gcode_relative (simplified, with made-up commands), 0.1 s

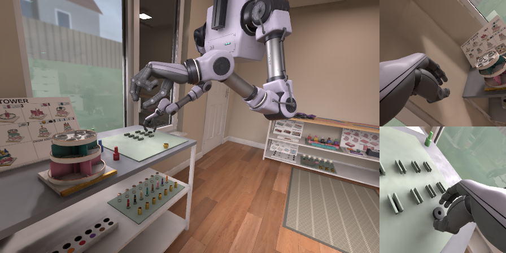R 268 -497 29, 0 0 -100, 86 -50 0, 41, tips 15 19 124, 23 75 125, 5 75 125, -11 40 66, -27 37 59. L 504 258 335, 56 -10 -82, -73 42 -54, 15, tips 15 -32 124, 22 -62 125, 5 -62 125, -11 -40 66, -27 -38 60. Base. Camera 614 735 390, -47 -85 -24, -88 46 8

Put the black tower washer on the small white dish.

T1 G91 G1 X0.2 Y-0.2 Z-1.5 A0.0 B0.0 C0.0 S41.1
T2 G91 G1 X0.0 Y0.0 Z0.0 A0.0 B0.0 C0.0 S15.5
